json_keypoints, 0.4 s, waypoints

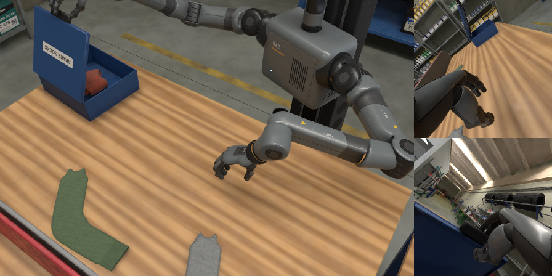R 673 -554 349, 72 -4 -69, 69 -2 72, 40, tips 17 19 123, 26 75 125, 6 75 125, -15 76 120. L 521 197 115, -1 0 -100, -45 89 0, 50, tips 17 -14 123, 27 -80 125, 6 -80 124, -16 -80 121. Base. Camera 1039 748 1045, -41 -55 -72, -80 60 -1
{"right": {"points": [587.0, -549.2, 431.9, 652.4, -553.6, 327.1, 694.0, -554.9, 370.1], "thumb": [16.8, 18.6, 123.5], "index": [26.1, 75.2, 124.6], "middle": [5.6, 74.7, 124.6], "ring": [-15.2, 76.1, 120.2]}, "left": {"points": [522.0, 197.7, 234.7, 505.3, 228.5, 114.7, 536.8, 166.2, 114.7], "thumb": [16.8, -13.8, 123.5], "index": [26.6, -79.9, 124.5], "middle": [5.6, -80.3, 124.5], "ring": [-15.6, -80.2, 120.9]}, "base": [0.0, 0.0, 0.000]}

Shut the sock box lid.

{"right": {"points": [515.3, -567.7, 378.5, 578.2, -570.6, 272.1, 620.6, -572.0, 313.8], "thumb": [16.9, 18.7, 123.6], "index": [26.0, 75.1, 124.3], "middle": [5.6, 74.2, 124.1], "ring": [-14.9, 73.2, 120.8]}, "left": {"points": [523.6, 197.5, 233.7, 506.7, 228.6, 113.8, 538.3, 166.1, 113.6], "thumb": [16.9, -13.8, 123.5], "index": [26.9, -80.2, 124.6], "middle": [5.6, -80.3, 124.4], "ring": [-15.9, -80.4, 120.9]}, "base": [0.2, 0.0, 0.001]}
